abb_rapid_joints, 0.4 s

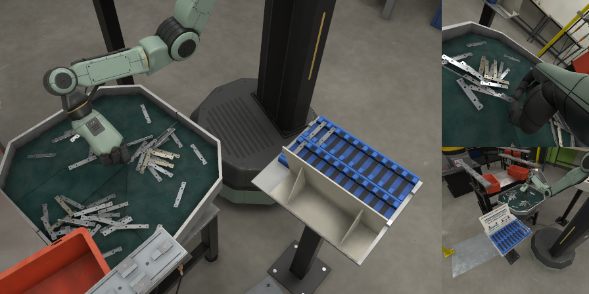R joints -8 30 72 40 -105 -90, 591 200 33, -1 4 -100, -30 95 4, 0, tips 23 43 129, 25 68 130, 8 54 76, -13 52 68. Torso joints 452. Base. Camera 620 923 1010, -26 -52 -81, -89 45 -1
MoveAbsJ [-8.0,29.5,72.4,40.2,-105.2,-89.7], vmax, fine, tool0;
g_MoveTo 0.0;
Set_thumb [22.7,43.1,128.6];
Set_index [25.4,67.6,130.1];
Set_middle [8.4,54.1,75.6];
Set_ring [-13.4,52.0,67.7];
Set_torso [452.3];
Set_base [0.0,0.0,0.0];

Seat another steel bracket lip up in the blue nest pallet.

MoveAbsJ [-7.1,29.7,68.0,39.5,-102.5,-93.2], vmax, fine, tool0;
g_MoveTo 0.4;
Set_thumb [22.7,48.7,125.9];
Set_index [26.1,62.7,127.9];
Set_middle [8.5,54.2,75.5];
Set_ring [-13.4,52.1,67.8];
Set_base [0.1,0.0,0.0];
